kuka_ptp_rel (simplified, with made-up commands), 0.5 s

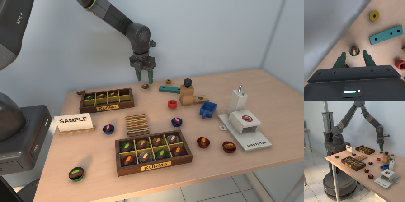R joints -29 51 79 4 42 -21, 587 235 856, 9 10 -99, 74 -67 0, 53. Torso joints 464. Base. Camera 475 -540 1286, 15 80 -58, 98 -20 -2

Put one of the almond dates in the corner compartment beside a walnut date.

PTP_REL {A1 -0.21, A2 1.86, A3 0.42, A4 -0.35, A5 -2.28, A6 2.56}
